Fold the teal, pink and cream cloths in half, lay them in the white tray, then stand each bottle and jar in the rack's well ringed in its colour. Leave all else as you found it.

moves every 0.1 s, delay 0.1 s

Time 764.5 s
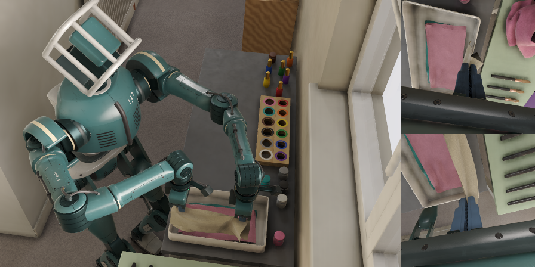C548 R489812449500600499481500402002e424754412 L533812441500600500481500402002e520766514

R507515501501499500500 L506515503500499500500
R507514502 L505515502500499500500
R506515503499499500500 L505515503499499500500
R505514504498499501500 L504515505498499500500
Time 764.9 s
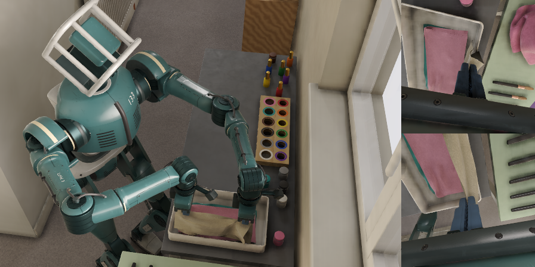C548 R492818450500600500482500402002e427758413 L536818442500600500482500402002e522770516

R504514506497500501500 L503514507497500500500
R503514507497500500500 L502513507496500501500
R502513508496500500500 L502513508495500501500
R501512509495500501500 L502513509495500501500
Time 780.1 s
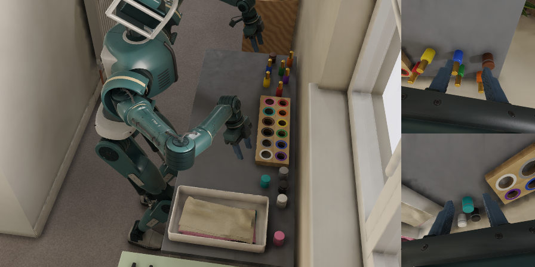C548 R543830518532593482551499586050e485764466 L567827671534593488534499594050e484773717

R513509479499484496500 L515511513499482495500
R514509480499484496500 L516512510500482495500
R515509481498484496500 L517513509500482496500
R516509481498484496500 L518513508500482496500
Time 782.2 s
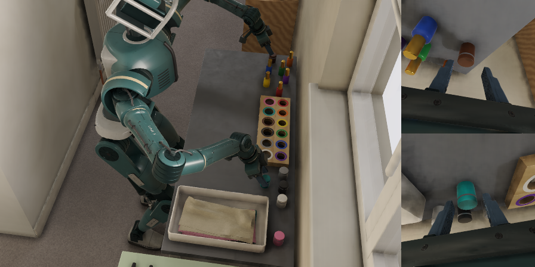C548 R561846503546589496509500600050e479771462 L581837678547588507485500599050e492777714

R502503500
hold
hold
hold
R500500500500500500495
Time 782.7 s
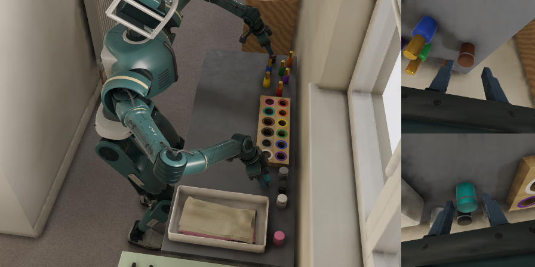C548 R561847503546588496509500600050e480772462 L581837678547588507485500599050e492777714

hold
R500500500500500500495
hold
R500500500500500500495
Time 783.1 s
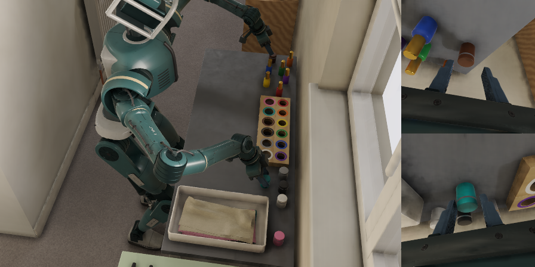C548 R561847503546588496509500600041e480772462 L581837678547588507485500599050e492777714

hold
R500500500500500500495
hold
R500500500500500500495
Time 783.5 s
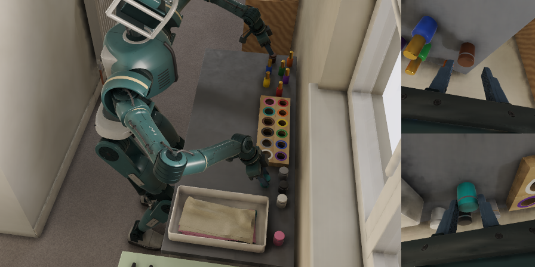C548 R561847503546588496509500600033e480772462 L581837678547588507485500599050e492777714

hold
R500500500500500500495
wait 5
R500492500
R500482500
R500471503
R501467508499499500500
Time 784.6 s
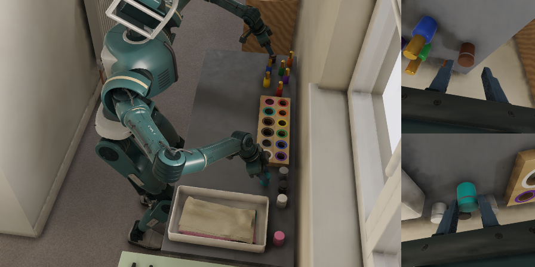C548 R561842503546588496509500600033e479771462 L581837678547588507485500599050e492777714

R503475521499497500500
R504488533500495500500
R505496540500494500500
R505499541500494500500e524496517
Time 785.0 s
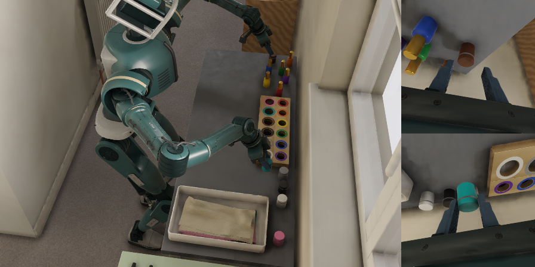C548 R563833513547588498504500600033e482767464 L581837678547588507485500599050e492777714

R505500541500494500500e525496519 Le500497501
R506500541500494500500e525498521
R506500541500494500500e523500520 L500500500
R505500541500494500500e522500521
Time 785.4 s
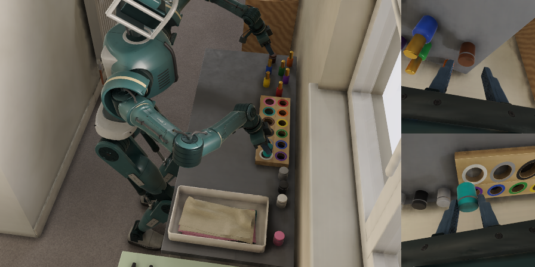C548 R565833533547588502494501600033e495766474 L581837678547588507485500599050e492776714

R505500540500495500500e521500522
R505500541500494500500e522501526
R506500541501494499500e520499526
R505500541501494499500e519500527
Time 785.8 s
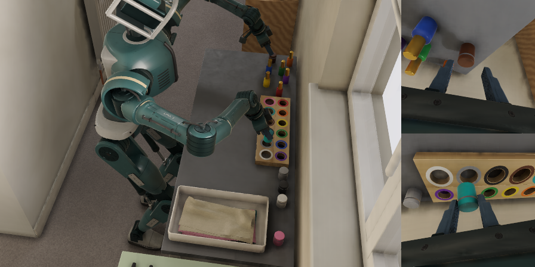C548 R567833551546588506486500599033e504766485 L581837678547588507485500599050e492776714

R505500540500494500500e518501528
R505500541500494500500e517502529
R505500541500494500500e516502531
R505499541500494500500e515504532
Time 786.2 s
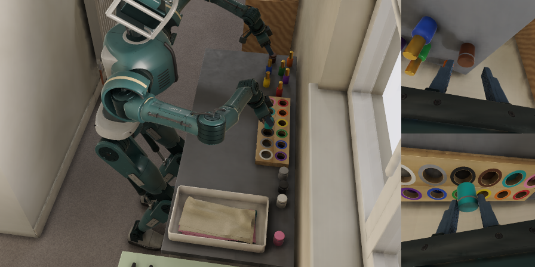C548 R570833568546588510478501597033e512766497 L581837678547588508485500599050e492777714

R505499541500494500500
R505500541500495500500
R505503540501495499500
R505507537501494499500
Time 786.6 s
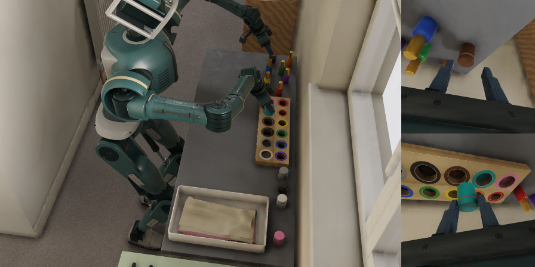C548 R572833583545589513471501596033e516767508 L581837678547588508485500599050e492776714

R503513523
R502515509
R500511501500500500500
R500504500
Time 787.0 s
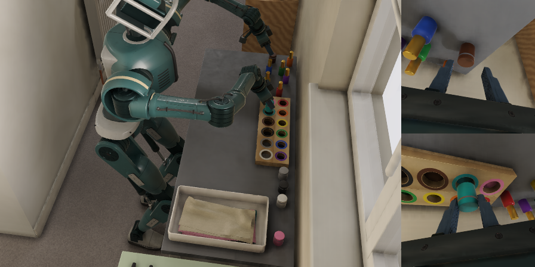C548 R573839592544588516467500594033e518772517 L581837678547588507485500599050e492776714

hold
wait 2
R500501499
R500502499
R501503500
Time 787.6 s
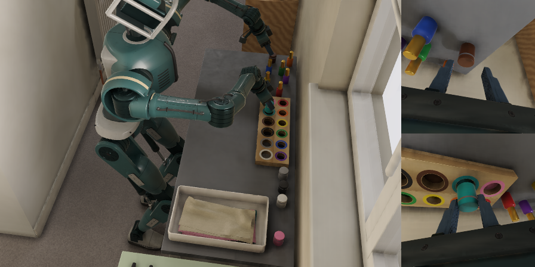C548 R573840592544588515467500594033e518772517 L580837678547588507485500599050e492776714

R501503500
R500504500
R500505500
R500505500
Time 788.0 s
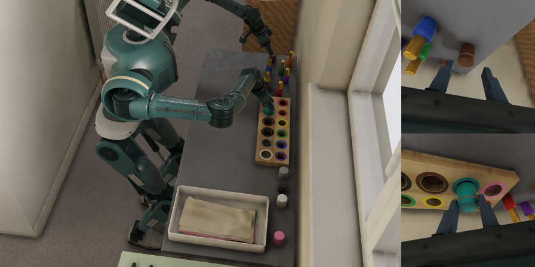C548 R573841592544588515467500594033e518773517 L580837678547588507485500599050e492776714

R500505500
R500505500
R500505500
R500505500
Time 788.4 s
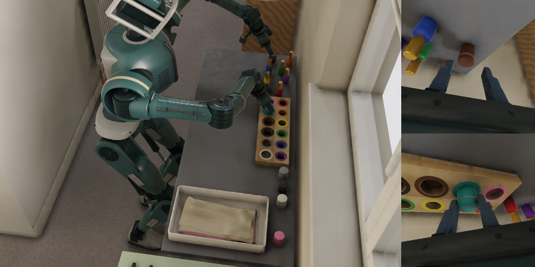C548 R573843592544588515467500594033e518774517 L580837678547588507485500599050e492776714

R500505500
R500505500
R500505500
R500500500
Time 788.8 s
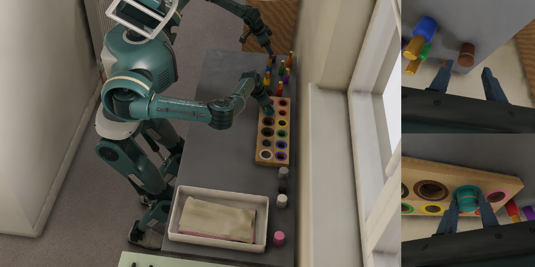C548 R573845592545588516467500594033e518775517 L580837678547588507485500599050e492776714

hold
hold
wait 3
R500500500500500500515
R500500500500500500512
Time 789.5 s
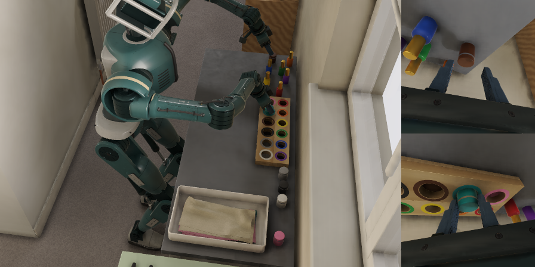C548 R573845592544588515467500594034e518775517 L580837678547588507485500599050e492776714

hold
hold
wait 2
R497491499
R494483496
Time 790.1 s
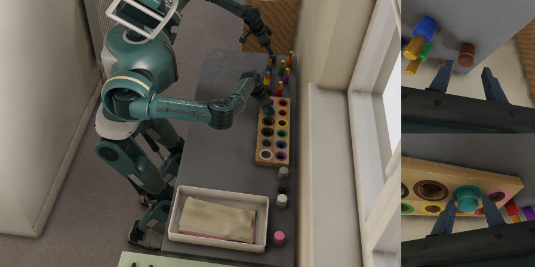C548 R573845591544588515467500594045e518774517 L581837678547588507485500599050e492776714

R494478485500502500500
R494480473500504500500
R497487463500505500500
R499495458500505500500
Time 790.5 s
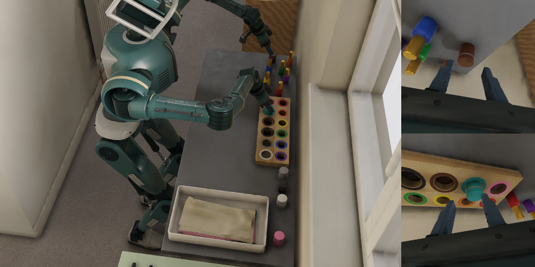C548 R570836584545588514470500595045e515769507 L581837678547588507485500599050e492776714

R500500456499506500500
R500500456500506500500
R500500456500506501500
R501500455500506501500
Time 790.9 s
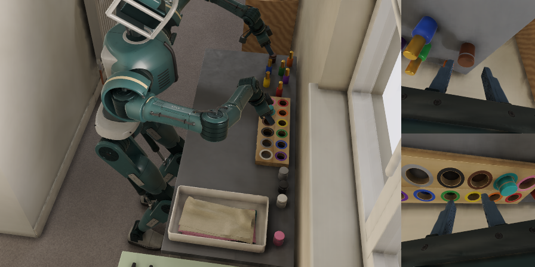C548 R570836565546588510478500598045e510768493 L580837678547588507485500599050e492776714

R501500456500506500500
R501499456500506500500
R500499456500506500500
R500500456500506500500
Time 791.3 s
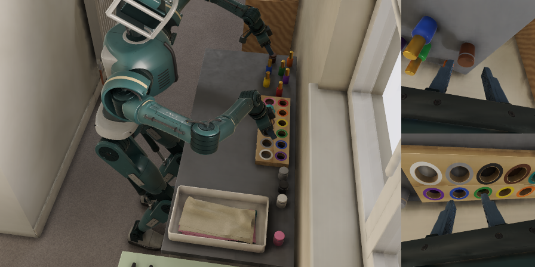C548 R571835546547588506487500599045e502767481 L580837678547588507485500599050e492776714

R500500456500506500500
R500500456500506500500
R501499455499506500500
R501500456500506500500
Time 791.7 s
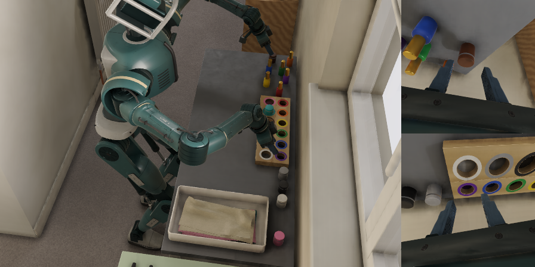C548 R570835527547588502496500600045e493768472 L580837678547588507485500599050e492776714

R501500456500507500500e480497484
R500500456500507500500
R500499456500506500500
R501500458500506500500
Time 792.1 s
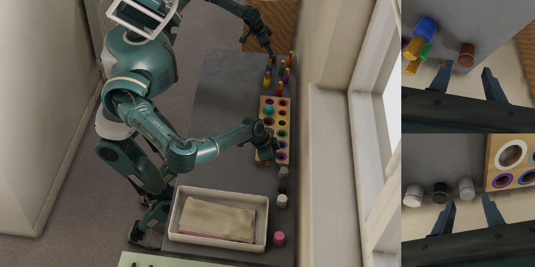C548 R571835510547588498504500600045e487767467 L580837678547588507485500599050e492777714

R503506469
R504510482500502500500
R503508493
R501503498
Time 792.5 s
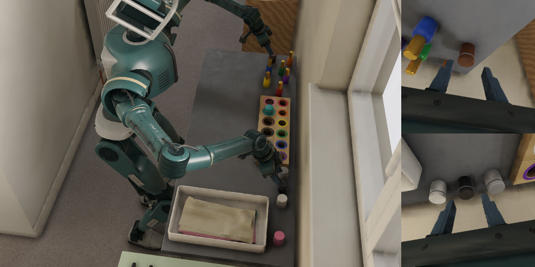C548 R572838497547588495510500599045e482769464 L581837678547588507485500599050e492777714

hold
hold
R502503500
R503506500
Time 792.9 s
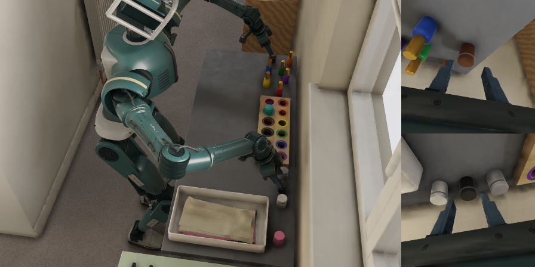C548 R572839496547588495510500599045e483769464 L580837678547588507485500599050e492777714

R505510500
R506513500499501501500
R507514500
R507514500500500500500
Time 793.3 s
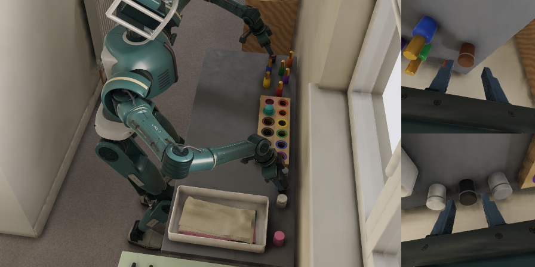C548 R575844496546589494511501599045e486772466 L580837678547588507485500599050e492777714

R506511499
R504508499
R502504500
hold
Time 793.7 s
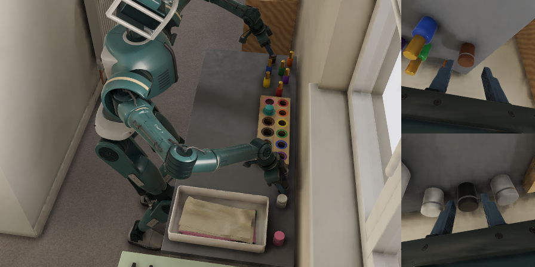C548 R576847496546588495511501599045e487773467 L581837678547588507485500599050e492777714

hold
R500500500500500500495
hold
R500500500500500500495
hold
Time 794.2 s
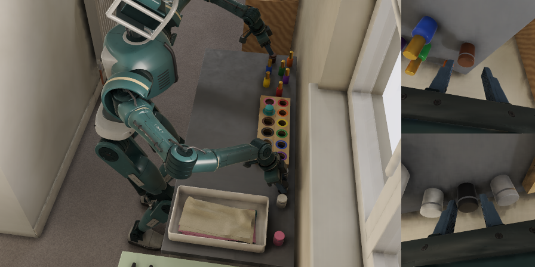C548 R576847496546588495511501599037e487773467 L580837678547588507485500599050e492777714

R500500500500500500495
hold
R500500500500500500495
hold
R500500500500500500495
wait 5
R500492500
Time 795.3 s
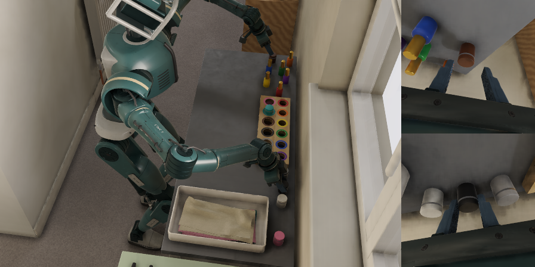C548 R576847496546588495511501599033e487773467 L580837678547588507485500599050e492777714

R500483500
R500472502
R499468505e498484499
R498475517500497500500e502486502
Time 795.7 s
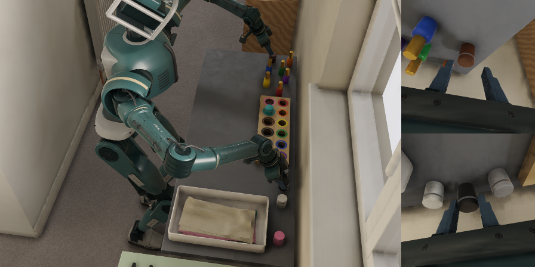C548 R576839497547588495511500599033e486769466 L581837678547588507485500599050e492777714

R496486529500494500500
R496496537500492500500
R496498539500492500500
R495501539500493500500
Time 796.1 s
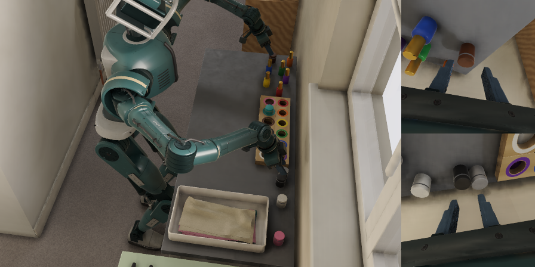C548 R575833509547588499502500600029e489767469 L580837678547588507485500599050e492776714

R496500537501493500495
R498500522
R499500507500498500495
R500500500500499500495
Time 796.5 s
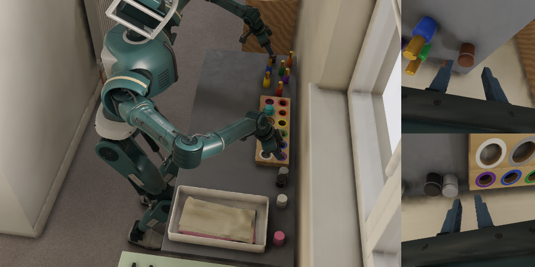C548 R574833521547588503494500600020e493767472 L581837678547588507485500599050e492776714

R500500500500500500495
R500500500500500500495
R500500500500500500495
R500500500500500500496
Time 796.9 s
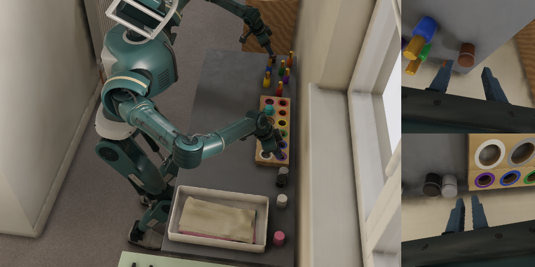C548 R573833521547588503494500600014e493767472 L581837678547588507485500599050e492776714

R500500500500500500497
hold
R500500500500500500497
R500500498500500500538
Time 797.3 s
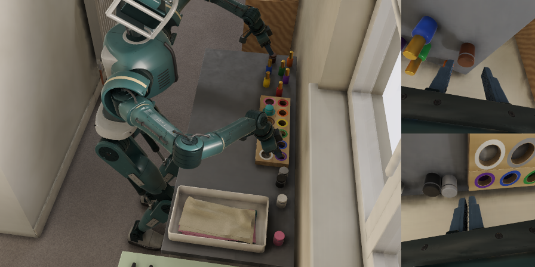C548 R573833521547588503494500600001e493767472 L580837678547588507485500599050e492776714

R498501493
R496502487500499500500
R495503480500498500500
R494503476500497500500
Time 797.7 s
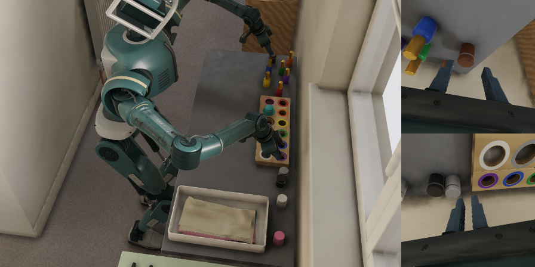C548 R572834517547588503493500600022e489767469 L580837678547588507485500599050e492776714

R493503474500497500500
R493504474500497500500
R493507475500497500500
R494509480
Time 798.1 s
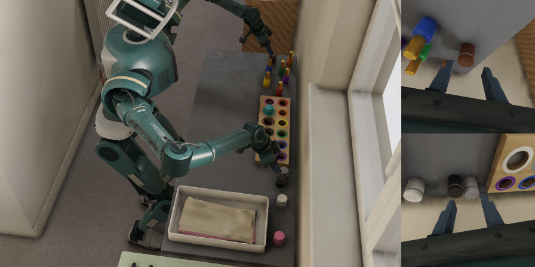C548 R570835508547588505489500599043e483768465 L580837678547588507485500599050e492776714

R497511489
R499510496
R500507499
hold
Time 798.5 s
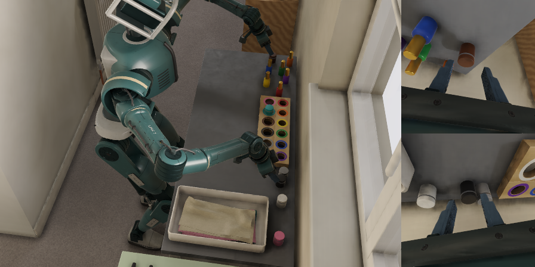C548 R568840502547588506487500599043e480771462 L581837678547588507485500599050e492776714

hold
hold
R500501500500497500500
R501502499500494500500
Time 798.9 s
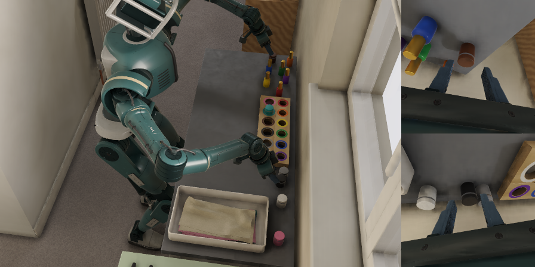C548 R568840502546588506487500599043e480771462 L580837678547588507485500599050e492776714

R502505498500492500500
R502506498500490500500
R502506499500489500500
R502506499500489500500
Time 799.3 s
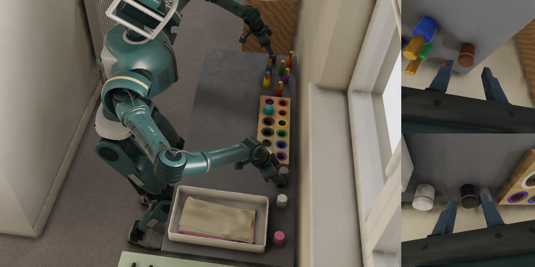C548 R569843502545588513472500596043e480772462 L580837678547588507485500599050e492776714

R503508500
R505509501500498500500
R506508502
R506508502
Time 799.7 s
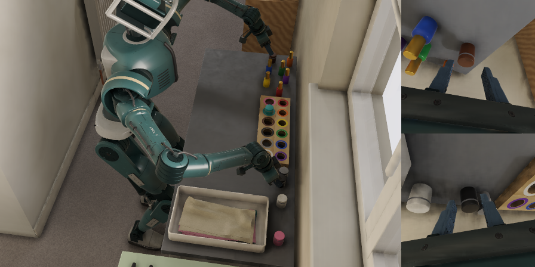C548 R571846502544589516466500594043e481774463 L580837678547588507485500599050e492776714

R507507502
R508505503
R508503503e508499505
R506502502e506498504
